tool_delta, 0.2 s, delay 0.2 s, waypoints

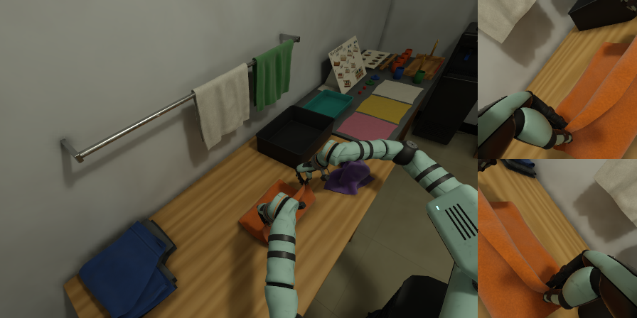R 198 748 645, 6 100 -4, -85 7 53, 0, tips 13 29 105, 18 42 105, 4 42 105. L 35 746 467, 5 100 -5, 61 -7 -79, 1, tips 14 -29 106, 18 -42 106, 6 -42 106. Base. Camera 1644, -6 68 73, 100 9 0

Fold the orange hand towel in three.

R490551521497500500500t504535482i496477487m500490494 L492449521504500500499t503464482i496522488m498509495 B499499500
